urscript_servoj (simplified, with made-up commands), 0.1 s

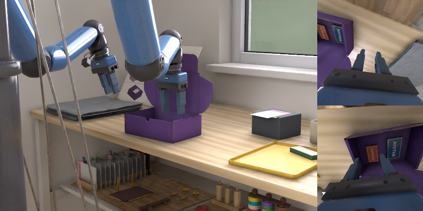R joints -17 28 76 -1 -101 28, 589 -64 865, 6 -1 -100, 19 98 0, 57. L joints 3 25 86 12 -100 -11, 623 204 907, 20 -19 -96, 21 97 -14, 32. Torso joints 689. Base. Camera -773 -809 1166, 85 50 -18, 50 -86 -1
right: servoj([-0.2991, 0.4825, 1.3288, -0.0241, -1.7570, 0.4859])
right: rq_move(99)
left: servoj([0.0593, 0.4418, 1.5020, 0.2012, -1.7427, -0.2003])
left: rq_move(169)
set_torso([0.689])
set_base([0.000, 0.000, 0.0000])

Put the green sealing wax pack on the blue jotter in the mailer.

right: servoj([-0.2063, 0.3939, 1.5136, -0.0085, -1.8331, 0.2623])
left: servoj([0.0573, 0.4414, 1.5039, 0.1996, -1.7435, -0.1986])
set_base([0.000, 0.000, -0.0001])
